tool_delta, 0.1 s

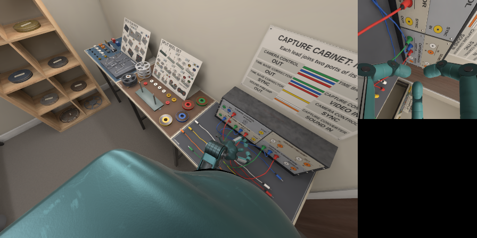R 337 617 222, 95 29 15, 32 -92 -23, 25, tips 0 -21 136, 18 10 136, -18 11 136. Base. Camera 1614, 0 84 55, 100 0 0

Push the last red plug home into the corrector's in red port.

R457511519503475532501t500500500i500500500m500500500 B500500500
